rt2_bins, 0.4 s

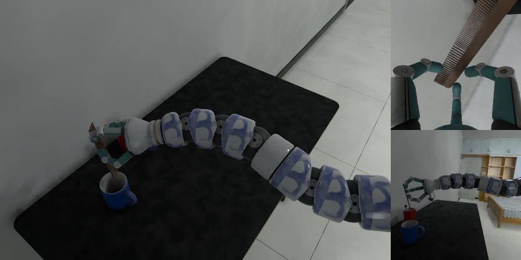R 600 540 262, 31 92 -24, -93 34 13, 42, tips 0 -35 135, 21 15 131, -21 15 131. Camera 50 469 833, 65 -23 -72, -32 -95 1

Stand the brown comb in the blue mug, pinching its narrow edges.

0 128 129 128 128 128 128 207 128 128 128 128 128 128 128 128 128
